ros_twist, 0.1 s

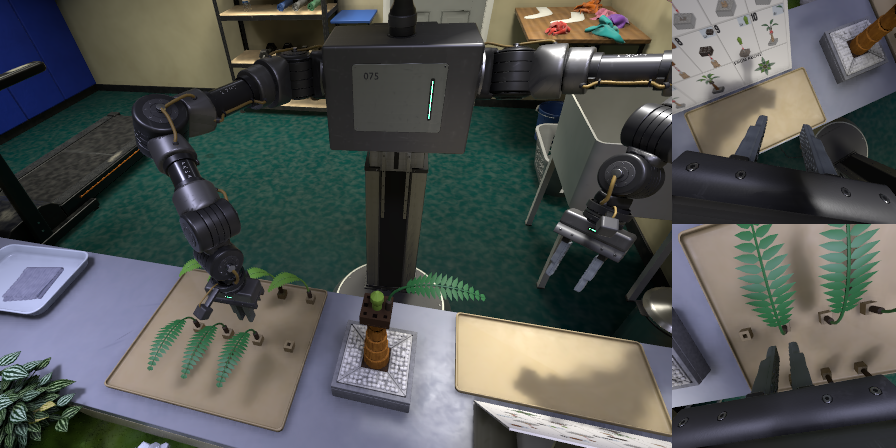R 549 -313 135, -4 1 -100, -8 -100 0, 14. L 473 345 273, 32 -27 -91, -64 -77 0, 43. Base. Camera 993 24 845, -73 -17 -66, -17 98 -7

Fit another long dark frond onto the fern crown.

right_twist: {linear: {x: -0.001, y: -0.002, z: -0.052}, angular: {x: 0.00, y: 0.00, z: 0.00}}
right_gripper: {position: 0.018}
left_twist: {linear: {x: 0.000, y: 0.000, z: 0.000}, angular: {x: 0.00, y: 0.00, z: 0.00}}
left_gripper: {position: 0.043}
cmd_vel: {linear: {x: 0.000, y: 0.000}, angular: {z: 0.00}}
